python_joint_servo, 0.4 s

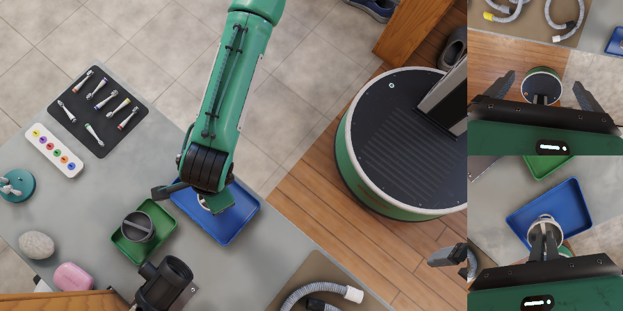R joints 103 35 -121 64 111 -73 -138, 746 -337 98, 1 2 -100, -33 -94 -2, 6. L joints 103 17 -75 74 -83 112 -121, 642 66 365, 0 0 -100, 0 -100 0, 110. Torso joints 541. Camera 853 -185 972, -22 -19 -96, -66 75 0
right.servo_j([1.791, 0.604, -2.112, 1.109, 1.939, -1.273, -2.401])
right.gripper.move(0.006)
left.servo_j([1.805, 0.305, -1.304, 1.287, -1.442, 1.952, -2.105])
left.gripper.move(0.110)
torso.move(0.541)

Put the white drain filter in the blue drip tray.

right.servo_j([1.790, 0.605, -2.112, 1.108, 1.940, -1.273, -2.403])
right.gripper.move(0.022)
